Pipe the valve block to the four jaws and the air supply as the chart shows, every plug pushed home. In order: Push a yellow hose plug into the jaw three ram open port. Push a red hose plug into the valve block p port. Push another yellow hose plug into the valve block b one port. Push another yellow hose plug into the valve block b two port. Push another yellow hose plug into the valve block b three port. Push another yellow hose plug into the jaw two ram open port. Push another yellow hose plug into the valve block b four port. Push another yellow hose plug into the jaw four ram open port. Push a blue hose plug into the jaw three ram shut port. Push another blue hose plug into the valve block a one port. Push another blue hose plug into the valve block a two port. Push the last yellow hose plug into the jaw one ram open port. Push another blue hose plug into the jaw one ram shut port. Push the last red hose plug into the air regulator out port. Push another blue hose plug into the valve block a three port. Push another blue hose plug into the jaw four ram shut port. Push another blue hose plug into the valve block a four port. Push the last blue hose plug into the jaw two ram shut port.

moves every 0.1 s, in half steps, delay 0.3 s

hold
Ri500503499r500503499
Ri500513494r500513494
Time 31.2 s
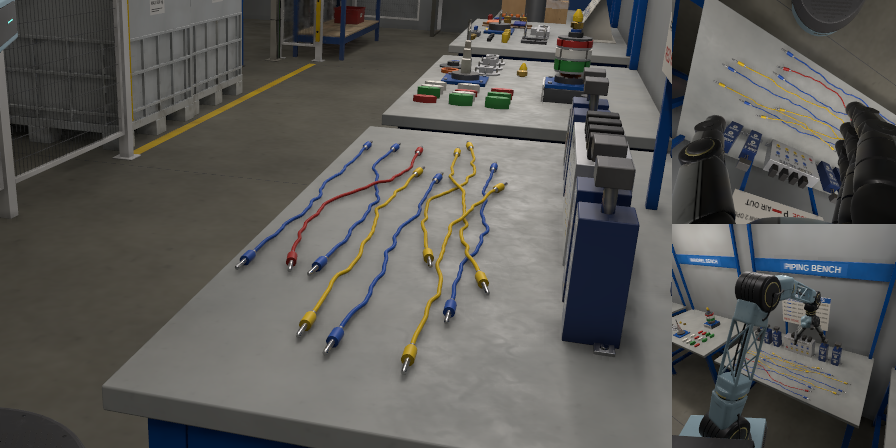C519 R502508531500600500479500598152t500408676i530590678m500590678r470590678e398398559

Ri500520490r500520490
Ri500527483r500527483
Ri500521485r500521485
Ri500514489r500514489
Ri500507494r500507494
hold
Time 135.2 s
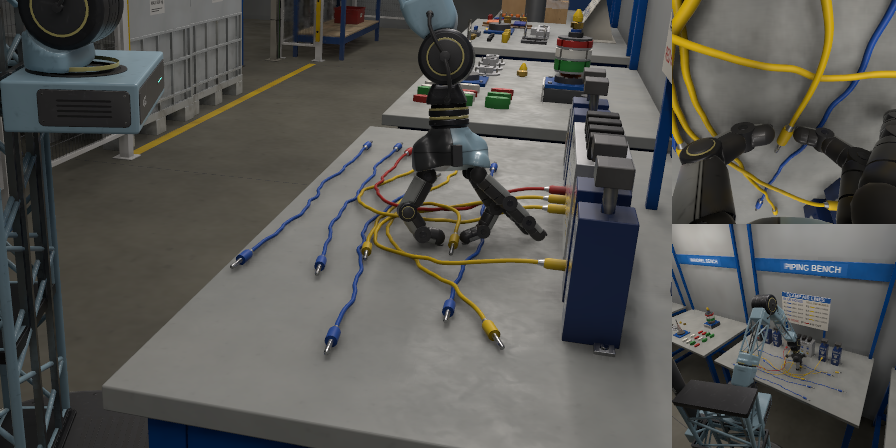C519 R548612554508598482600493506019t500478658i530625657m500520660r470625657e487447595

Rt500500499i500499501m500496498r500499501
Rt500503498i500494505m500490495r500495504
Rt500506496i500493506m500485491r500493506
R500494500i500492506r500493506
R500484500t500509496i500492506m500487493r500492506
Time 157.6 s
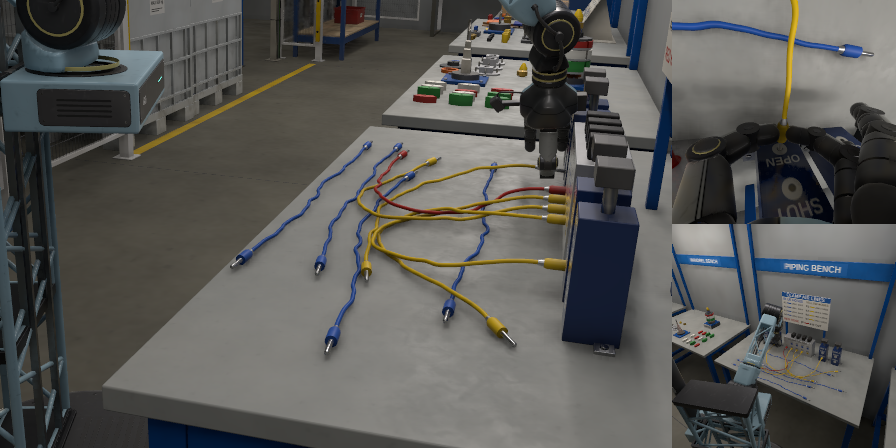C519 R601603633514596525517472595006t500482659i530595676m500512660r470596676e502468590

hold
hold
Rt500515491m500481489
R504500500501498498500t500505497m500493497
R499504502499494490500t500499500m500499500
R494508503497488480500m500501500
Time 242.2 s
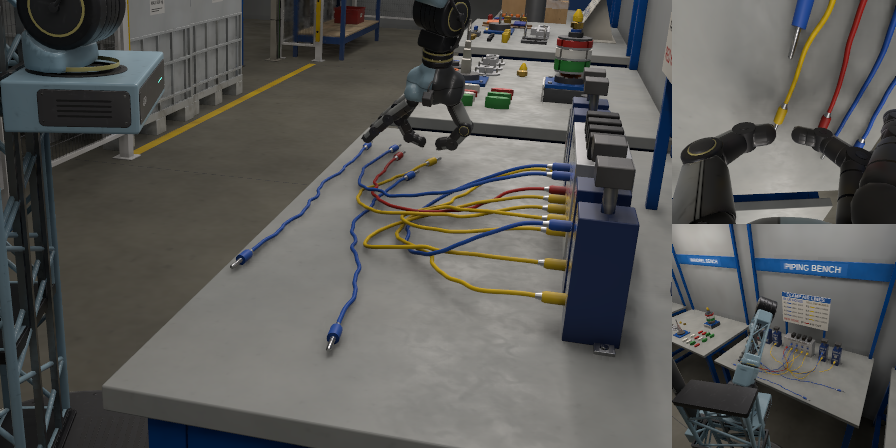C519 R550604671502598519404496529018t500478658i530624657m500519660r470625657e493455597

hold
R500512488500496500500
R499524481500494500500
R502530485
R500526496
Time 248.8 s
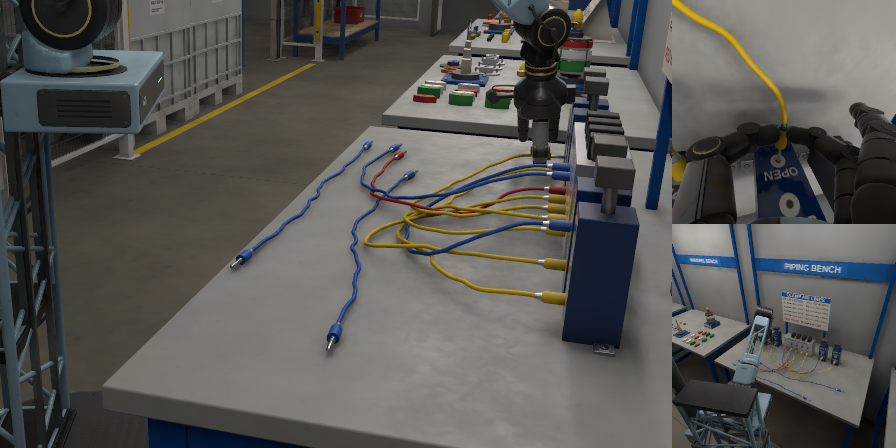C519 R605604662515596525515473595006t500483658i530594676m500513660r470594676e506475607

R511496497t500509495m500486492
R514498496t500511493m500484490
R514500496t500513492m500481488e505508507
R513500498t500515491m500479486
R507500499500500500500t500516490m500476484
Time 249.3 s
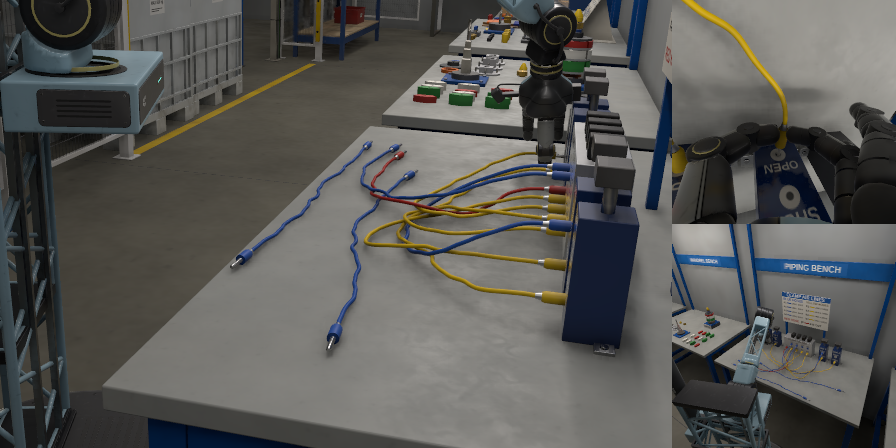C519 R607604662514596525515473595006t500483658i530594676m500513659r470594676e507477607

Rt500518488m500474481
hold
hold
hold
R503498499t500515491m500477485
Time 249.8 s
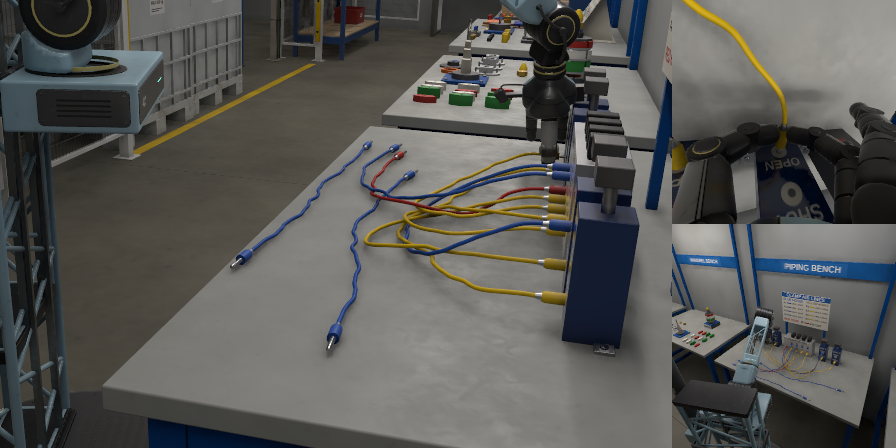C519 R608604662515596525515473595006t500483658i530594676m500513659r470594676e507477608

R502500501501498498500t500507496m500490494
R499502502499494490500t500499500m500499500
R497504501497488480500m500501500
R495506502498486476500t500499500
R495508502497486477500t500499500m500501500
R495508502497490485500t500498500i500502499m500503500r500502499
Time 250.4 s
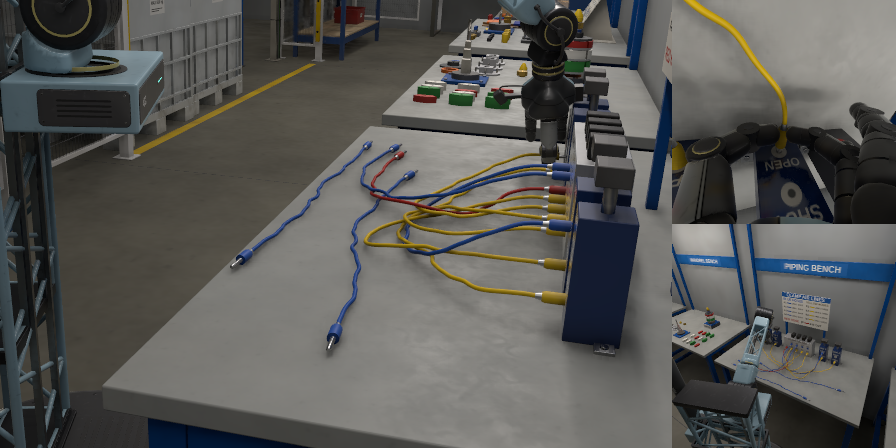C519 R608604662519595525511473596008t500482658i530594676m500513660r470594676e506474607

Rt500495500i500509496m500506500r500509496
R500500500i500516492m500506500r500517491
Rt500496500i500517490m500503500r500517490
Rt500499500i500516489r500516489
Rt500505500i500516488m500497500r500516488
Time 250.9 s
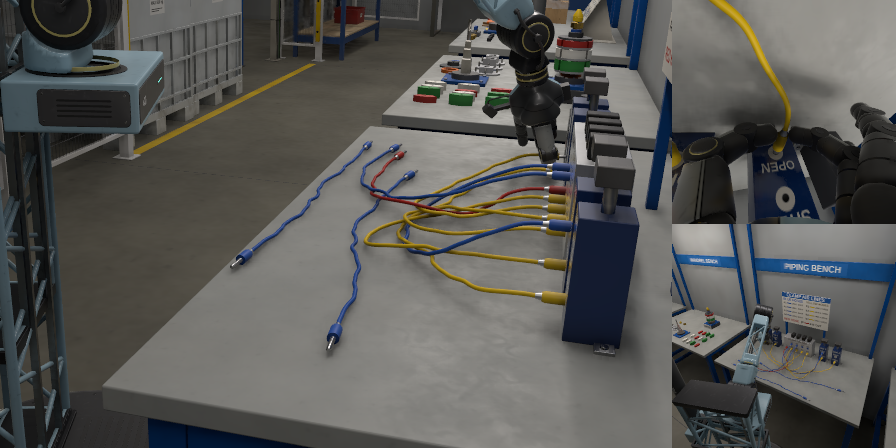C519 R607605662530592526499473596016t500478658i530600674m500518660r470600674e504471606

R498500499501500503500t500507500m500495500
Rr500506495
Rt500499500m500495500
Rm500495500
Rt500501499m500498499
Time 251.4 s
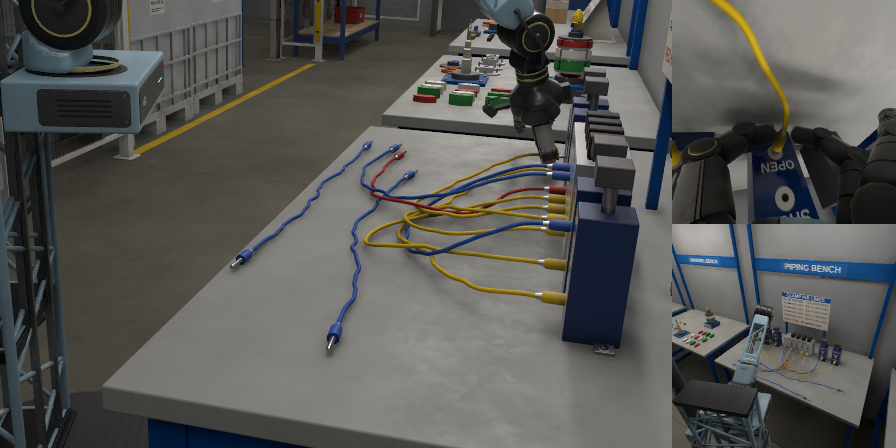C519 R607605662529592526500473596013t500480658i530623658m500517660r470624657e504471606

R503498499t500510495i500495504m500489493r500496504
R507498499t500516491i500493506m500481487r500493506
R510498499t500517490i500492506m500477484r500493506
R514498496t500517491i500492506m500476484r500492506
R516498495i500492506r500492506
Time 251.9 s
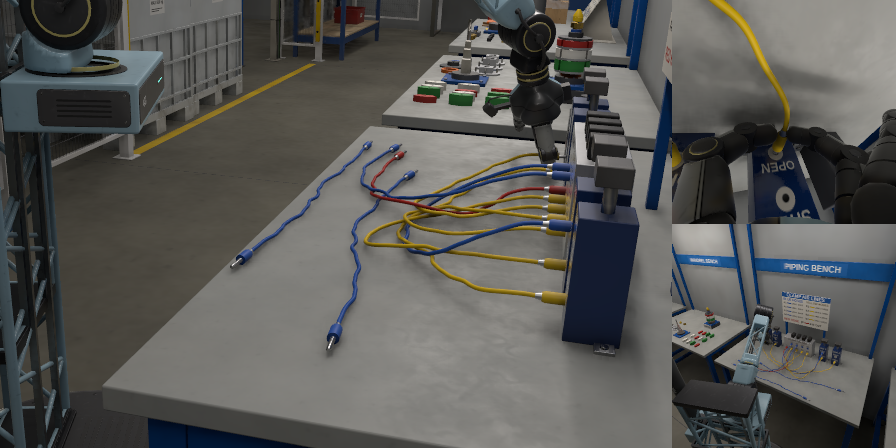C519 R607605662529592526500473596008t500481657i530622659m500513659r470623659e504471606

R519496495i500492505r500492506
R521496496i500492505m500475485r500492505
R526496494i500492505r500492505
R529496493i500492505r500494504
R524498495500500500500i500492505r500494504
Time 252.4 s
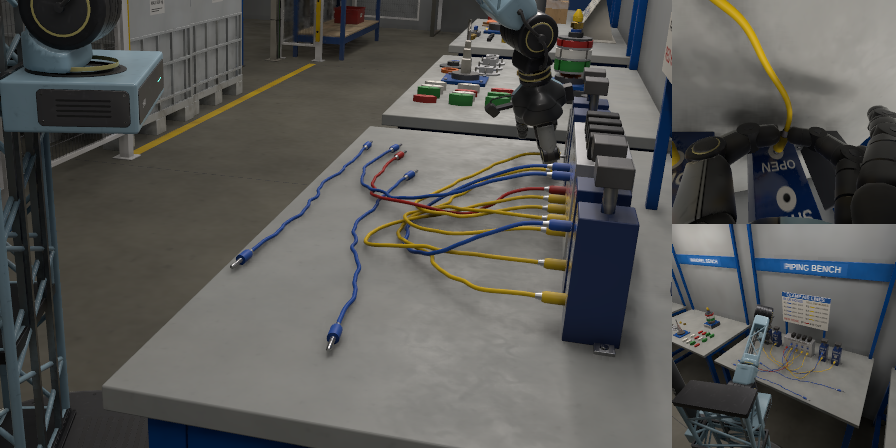C519 R608605662528592526500473596006t500483656i530609669m500513658r470611668e505472606

R518496496i500493503m500474484r500496502
Rr500499500
hold
R513496498i500498501r500498501
R510496499
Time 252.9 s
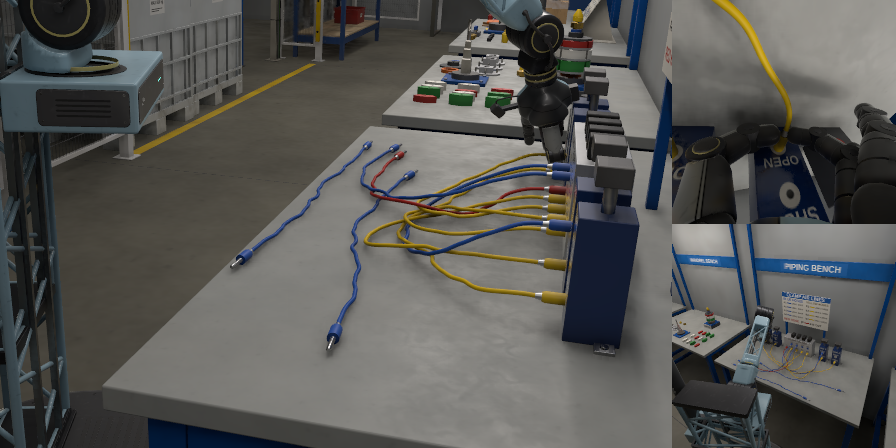C519 R611605661529592526500473596006t500483657i530597675m500513659r470601674e506474606

hold
hold
R505498498i500501499m500476485
R498500499t500508495i500512494m500486491r500509495
Rt500499500i500523486m500500499r500520487
R498498499t500494501i500521487m500507501r500519487
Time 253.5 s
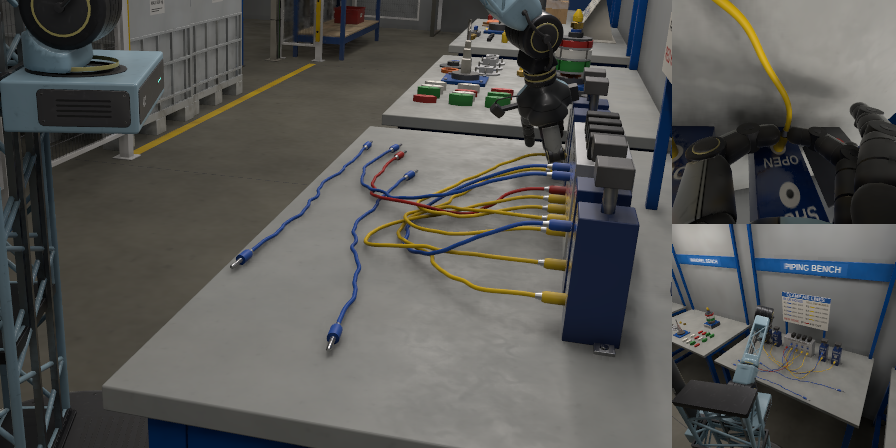C519 R611605661529592526500473596006t500483657i530595676m500513659r470600675e505473606

R489484499t500494501i500516489m500508501
R478468499t500494501i500510492m500508501r500509492
R464448503499490502500t500497501i500506495m500503501
R449436508496478502500t500499500
R437426517494464503500m500499500
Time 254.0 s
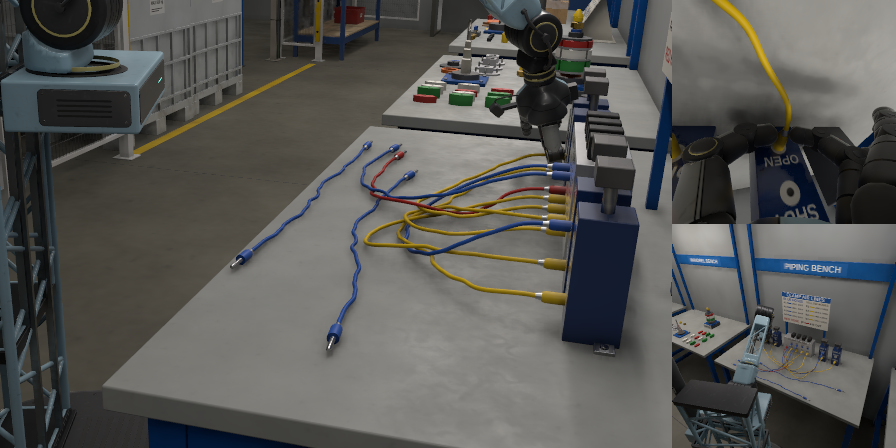C519 R609603661529592526500473596018t500478657i530620661m500520660r470619662e503470605

R423424530492450502500t500501500i500501499
R410438541492442502500
R399460548489440503500
R395482555490442501500
R393494559490442501500
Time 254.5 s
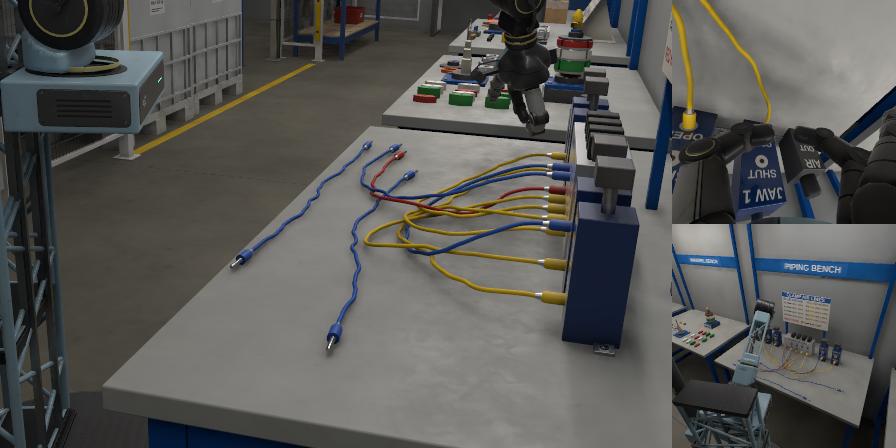C519 R593586666520594529471478593021t500476658i530624657m500521660r470625657e494456598

R391504558491440500500
R392508561491440500500
R392516561492442498500
R394524557492442498500e493492528
R402542550493442496500e505504532
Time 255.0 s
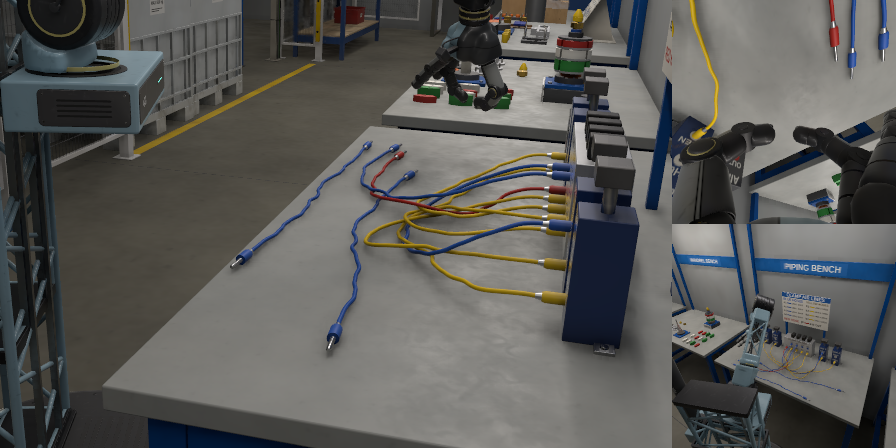C519 R564582680506596527426486566021t500477658i530625657m500521660r470625657e489449599

R416560547494446494500e515520534
R436570535494454494500e524530530
R453568526496464495500e526534526
R471554515499478497500e520526521
R482540508500490500500
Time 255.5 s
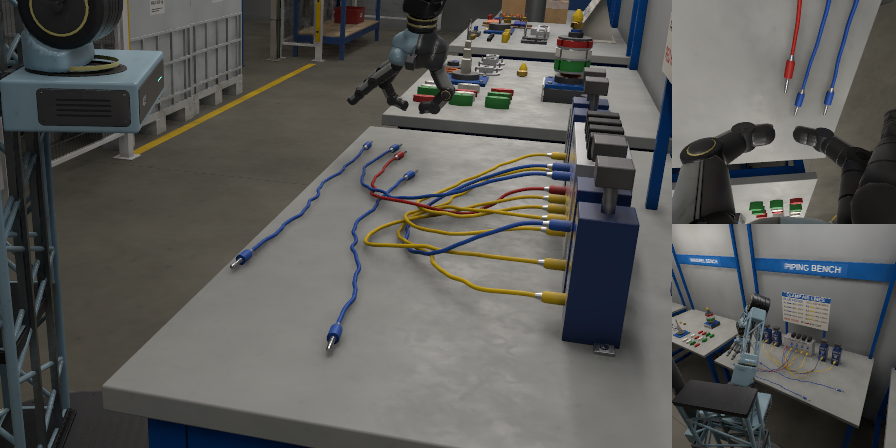C519 R539593693498598521402494521021t500477658i530625657m500521660r470625657e490452607

R492518502
R497506501
R500500500500500500500
hold
R501502498
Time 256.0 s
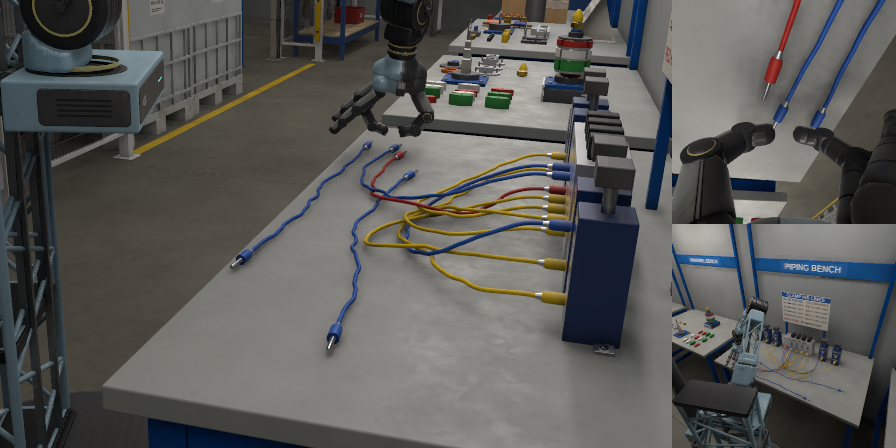C519 R533604696497598520400496507021t500477658i530625657m500521660r470625657e493456611

R500512488
R498526478500498500500
R501530482
R501526494
R500520500
R499516502
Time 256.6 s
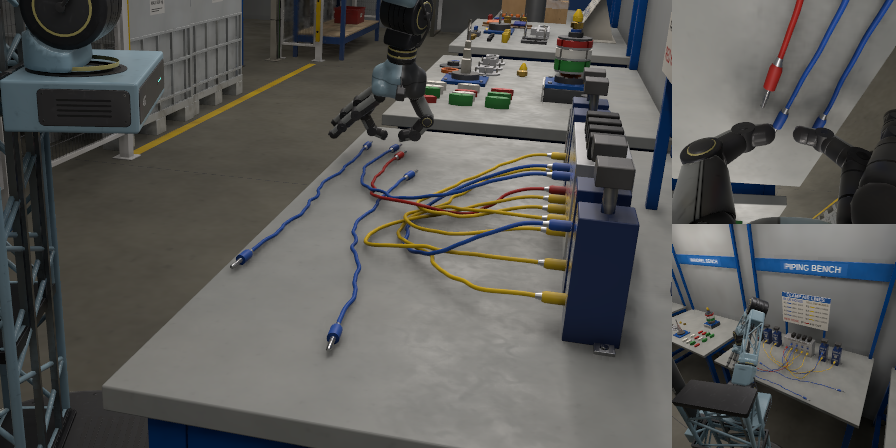C519 R533608694497598519400495506021t500477658i530625657m500521660r470625657e495458610

R500512500
hold
R499502497
hold
hold
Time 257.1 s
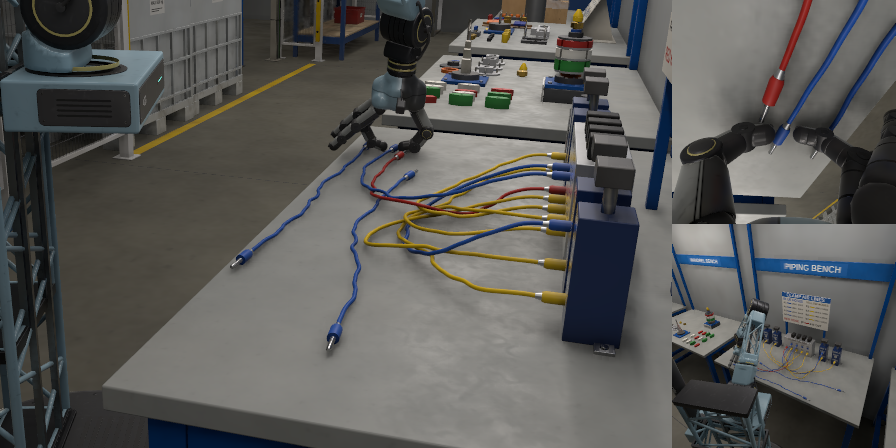C519 R533612694497598520400495506021t500477657i530625657m500521660r470625657e497460611

R500502500
Rt500500501m500498500
Rt500504501m500495500
Rm500495500
R500502500500500500500m500495500
Rt500503501m500495500
Rt500500499i500499501m500496498r500499501
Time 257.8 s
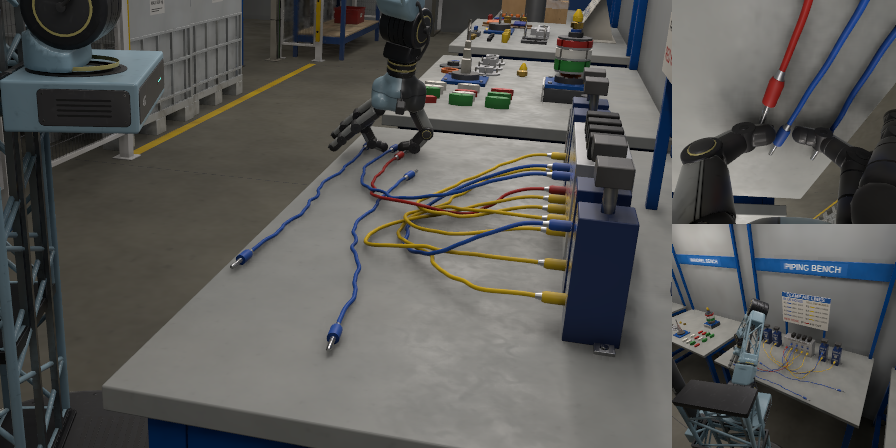C519 R533612693497598519400496506016t500479658i530625657m500518660r470625657e497460611

Rt500503497i500494505m500491495r500494505
Rt500507495i500493506m500487491r500493506
R498500499i500492506m500487493r500492506
R498490499t500509497i500492506m500487494r500492506
R500478500i500492506m500489495r500492506
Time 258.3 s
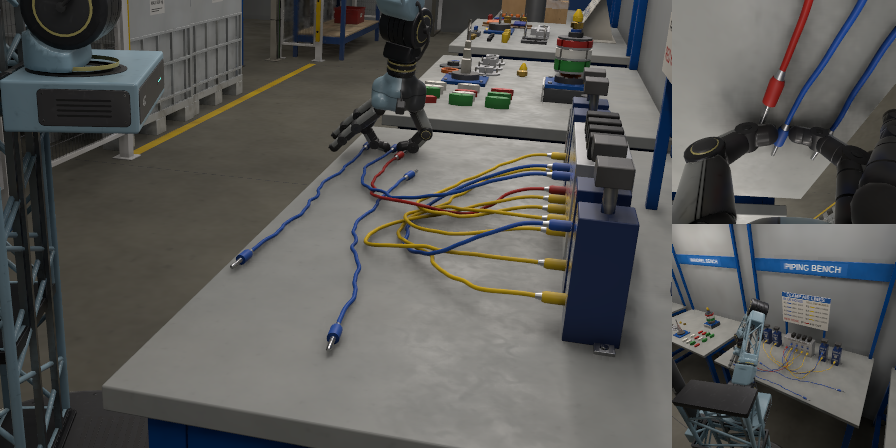C519 R533613693497598519400496506010t500481657i530622659m500514659r470622659e497460611

R500464500t500509496i500492505m500488495r500492505
R500458500t500509496i500492505m500487494r500492505
R500462500t500510495i500492505r500492505
R500470500i500492505m500486493r500492505
Ri500492505r500492504
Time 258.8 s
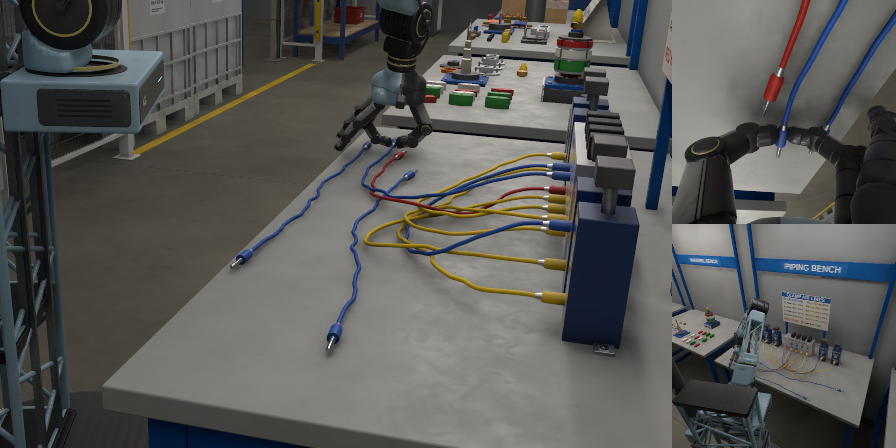C519 R533607693497598519400496506007t500482657i530609668m500513659r470609668e494456609

R500496500i500493504r500492504
R500500500
hold
R500496500500502500500t500511494i500499500m500483491r500498501
R507480495500510500500t500513492m500480488
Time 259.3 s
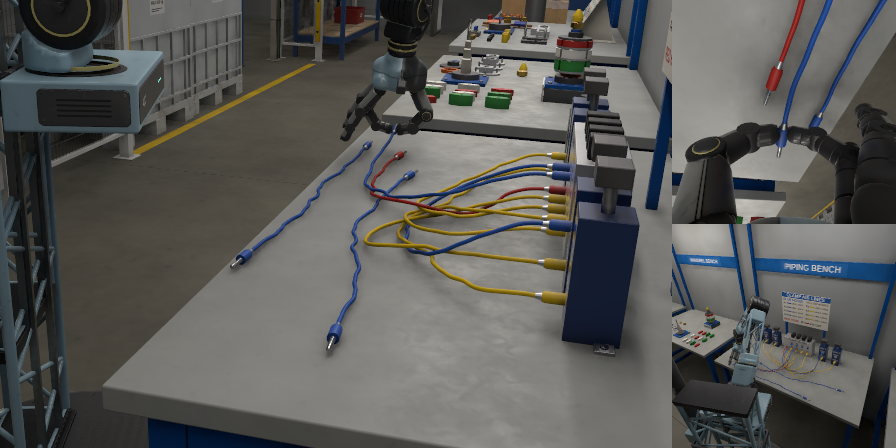C519 R533602693497598519400496506007t500483657i530598675m500513659r470598675e493454608

R517462491501522503500t500514492i500499500
R528448486502534505500i500498500m500479488
R538444482501544507500
R551444476502552508500
R559448469502558508500
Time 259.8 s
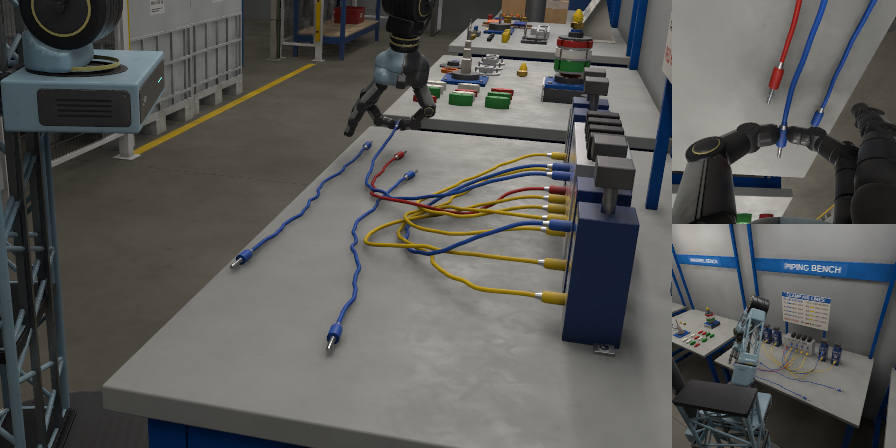C519 R535597692498598520402495517006t500483657i530596676m500513659r470595676e489450607

R571460464504560509500
R575474464505558507500
R577488461506558506500
R579496462506558506500
R580498460506558506500
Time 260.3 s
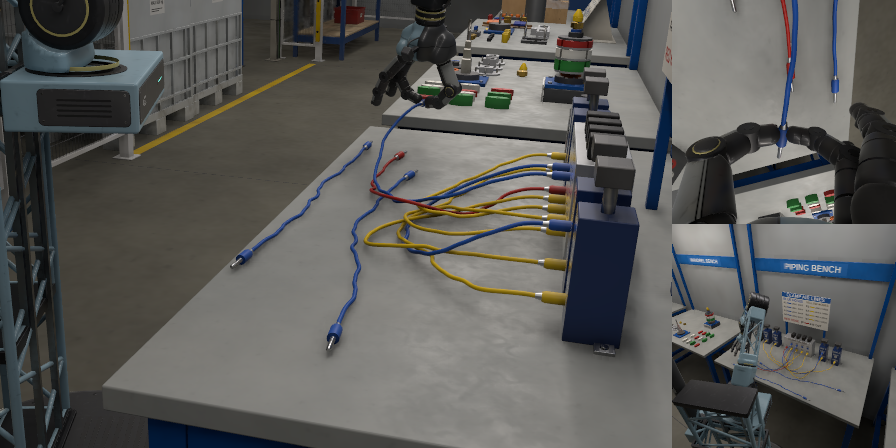C519 R551584685502597523423487563006t500483658i530594676m500513659r470595676e486446604

R580500460507560504500
R580500460508560502500
R579502462507558499500
R581508463507558499500
R579514466507554499500
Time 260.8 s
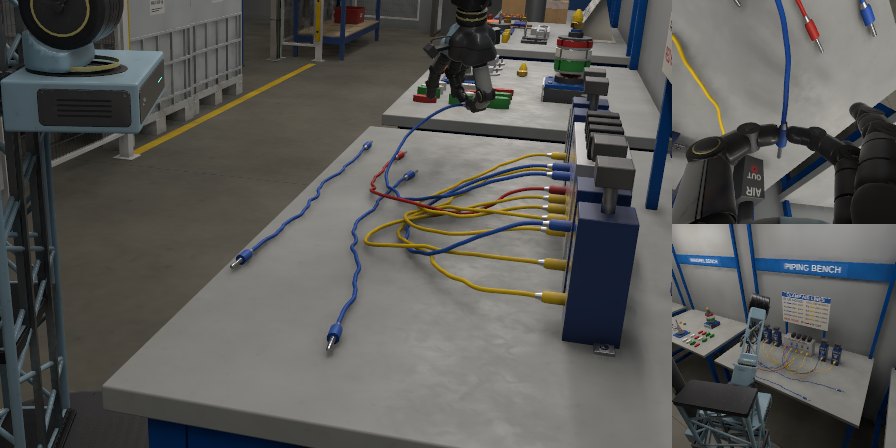C519 R572583675509596525468479592006t500483658i530594676m500513659r470595676e489450604

R578520468505540498500
R571526471503522499500
R555526480501508498500
R538520489
R519510495
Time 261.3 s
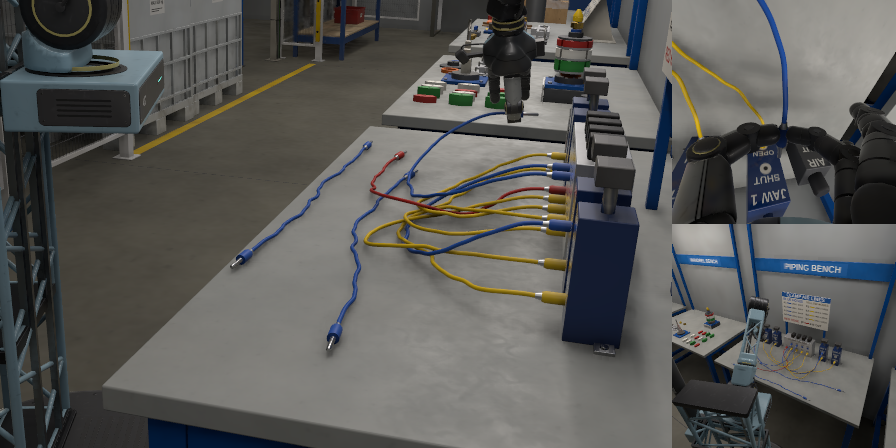C519 R594586666520595524512473595006t500483658i530594676m500513659r470595676e495457607

R506504497
hold
R500498500t500515491m500480489
hold
hold
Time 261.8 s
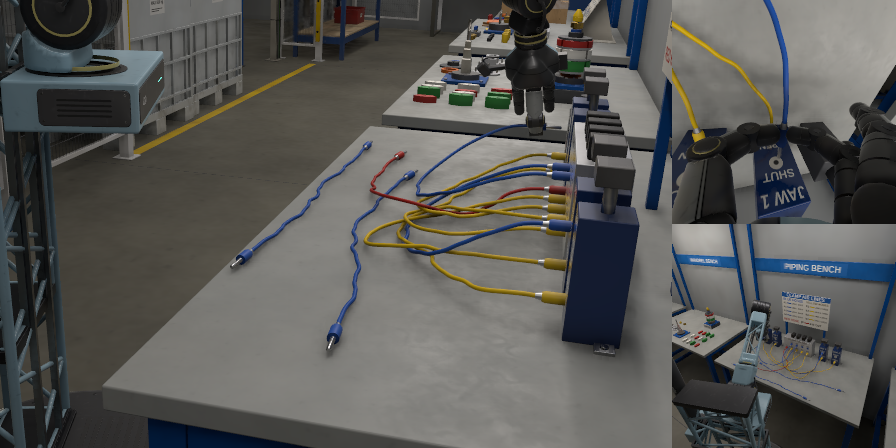C519 R601590663521595524514473595006t500483658i530594676m500513659r470595676e498462607

R506500497
R515502494500502500500
R515502494
R511502497
R509498496
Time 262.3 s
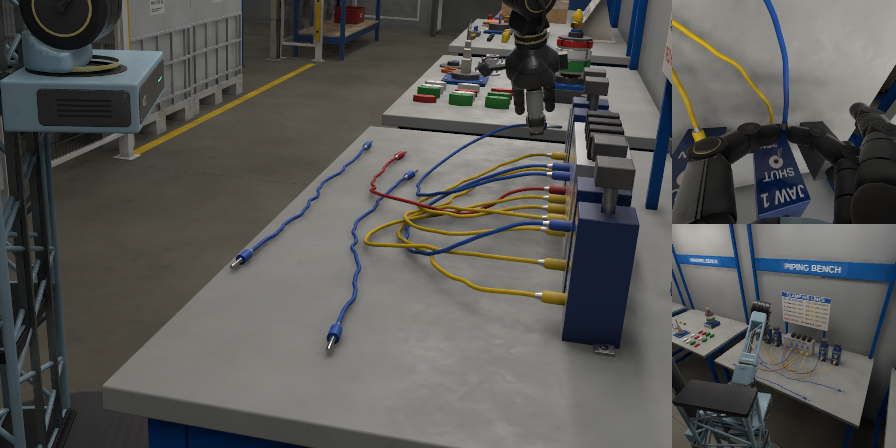C519 R602590663521595524514473595006t500483658i530594676m500513660r470595676e499463607

R511500497
R511498497
R513496498
R512496500
R510498499
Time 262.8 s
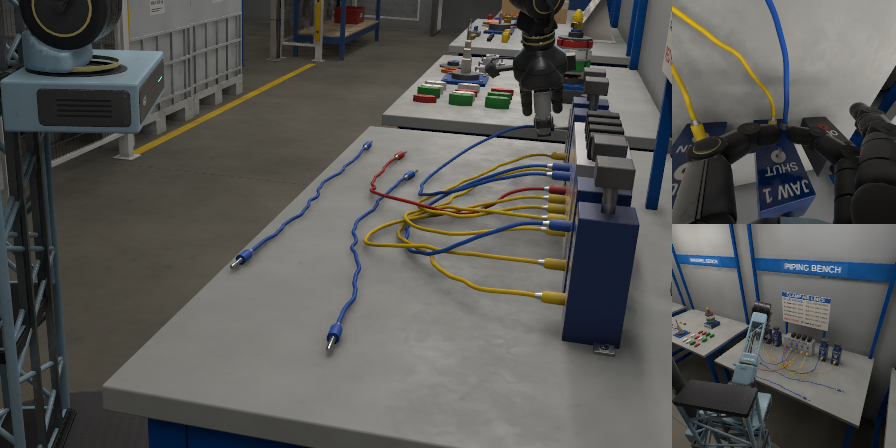C519 R605591662521595524514473595006t500483658i530594676m500513660r470595676e500465607

R510498499
R511498497
R513498498
R513498498
R508498498
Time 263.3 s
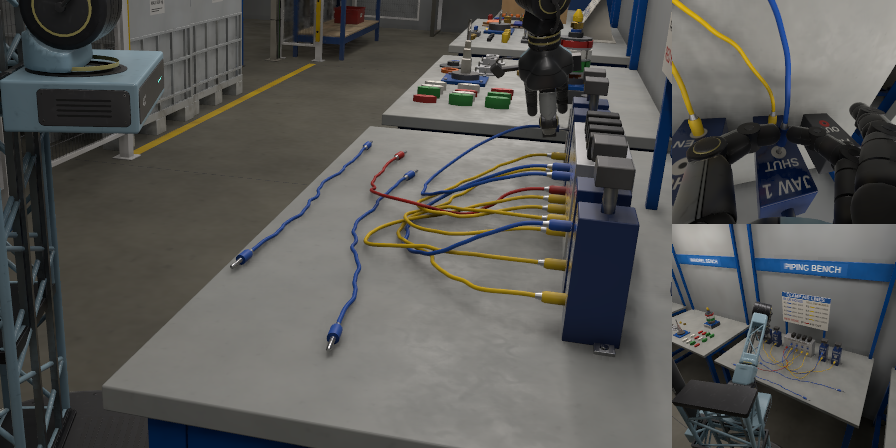C519 R607590662521595524515473595006t500483658i530594676m500513660r470595676e501466607

hold
hold
R504498500500498500500t500511493m500484492
Rt500504498m500494498
R502500501499494493500t500499500m500499500
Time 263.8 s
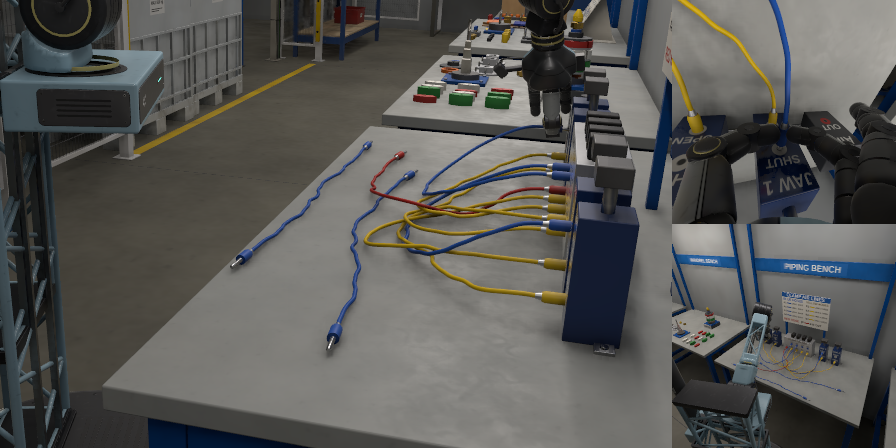C519 R609590661521595524515473595006t500483658i530594676m500513660r470595676e502467607

R497504501499488486500m500501500
R492506502497484485500
R492510502497484485500t500500499m500501499
R494506503499490490500t500497499i500504498m500503499r500504498
R496502502t500495499i500512494m500506499r500512494
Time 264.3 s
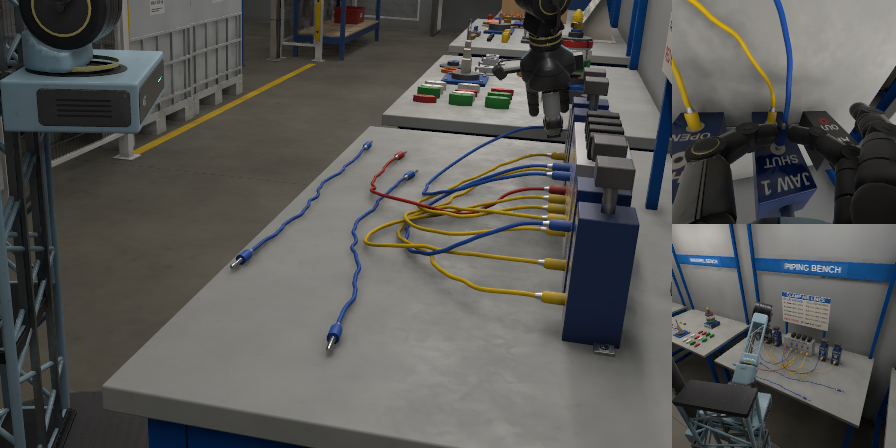C519 R609590661526593525507472596009t500481659i530594676m500514661r470595676e500465605

Ri500516491r500519489
Ri500520488m500503500r500519488
Rt500503501i500520486m500498501r500519486
R498500499t500506501m500496501
R497502501m500495500
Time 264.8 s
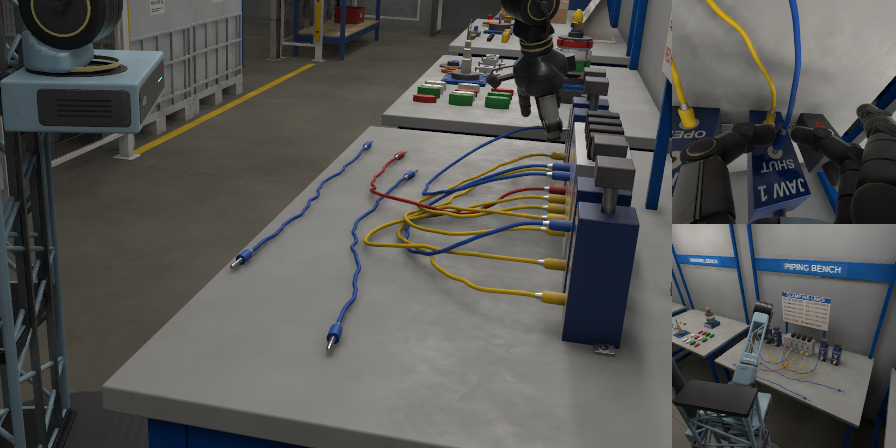C519 R608591662529592526500473596020t500477657i530607669m500520659r470610668e500464604

R497502501498500499500t500500499i500503498m500495500
Rt500498500m500495500
Rt500499500m500499500
R501500498t500506497i500497502m500492495r500498502
R505498496t500511494i500493506m500486491r500493506
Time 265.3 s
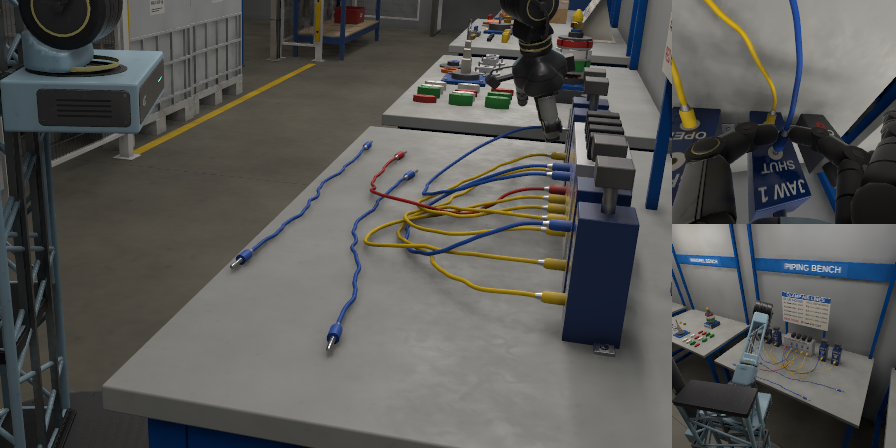C519 R607592662530592525500474596011t500480658i530625656m500515660r470625657e499463605

R509498496t500509496i500493506m500489494r500491507
R512496495t500509496i500492506m500487494r500492507
R516498495t500510495i500492506m500484491r500492506
R519498495t500512494i500492506m500481489r500492506
R523498492t500513493i500492505m500479487r500492505
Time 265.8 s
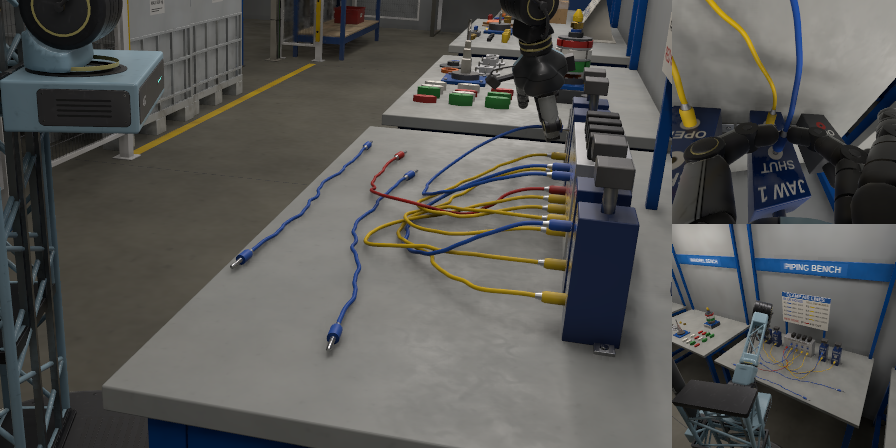C519 R608592662529592525500474596008t500482657i530619662m500513659r470617663e500464605

R526496491t500515492i500492505m500477485r500493505
R526496491t500516491i500492505m500474483r500494504
R522496494i500492505
R519496495i500494503r500500499
Ri500497501r500501499
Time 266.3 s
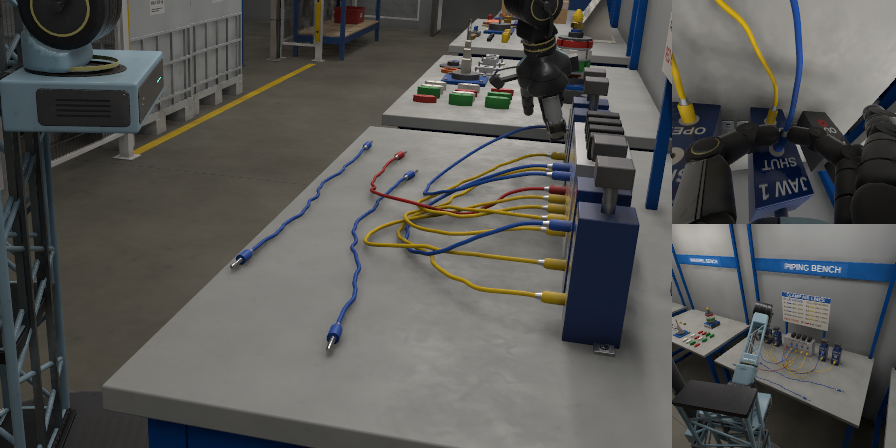C519 R610592661530592525500474597007t500483656i530606671m500513659r470607671e501466605

R519496495i500498500r500499500
R516496495i500497501r500495503
R514496496i500496502
R511496497
hold
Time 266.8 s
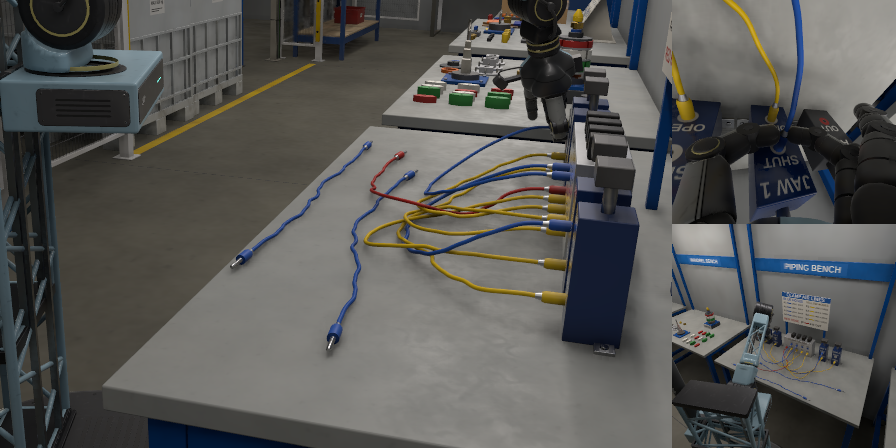C519 R611592661530592525500474597007t500483656i530598675m500513659r470604672e501466605

hold
R506498497t500514493i500502499m500477486r500502498
R499500497t500507497i500514492m500488493r500512493
R498500499500500500500t500498500i500524486m500502499r500520487
R497498498t500495501i500521486m500507501r500519486
R488484498t500495501i500515489m500507501r500512490
